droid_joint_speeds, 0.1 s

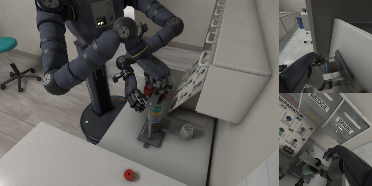R joints 56 27 -37 104 45 -94 23, 583 -118 274, 0 0 -100, 92 39 0, 34, tips 15 23 124, 23 71 125, 7 71 125, -10 40 66, -21 39 59. L joints 74 3 -116 104 0 -80 49, 493 -96 105, 74 28 -61, -43 90 -10, 64, tips 15 -7 124, 21 -87 125, 4 -87 125, -13 -87 122, -27 -89 109. Torso joints 682. Camera 865 -474 661, -53 51 -68, 69 72 0

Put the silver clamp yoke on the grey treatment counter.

[-0.19, 0.03, -0.08, 0.05, -0.12, 0.17, 0.03, 0.63, 0.000, 0.000, 0.000, 0.000, 0.000, 0.000, 0.000, 0.000, 0.000, 0.000, 0.000, 0.000, 0.000, 0.000, 0.000, -0.29, -0.05, 0.02, -0.23, -0.61, 0.11, -0.64, 0.33, 0.000, 0.000, 0.000, 0.000, 0.000, 0.000, 0.000, 0.000, 0.000, 0.000, 0.000, 0.000, 0.000, 0.000, 0.000, 0.001]
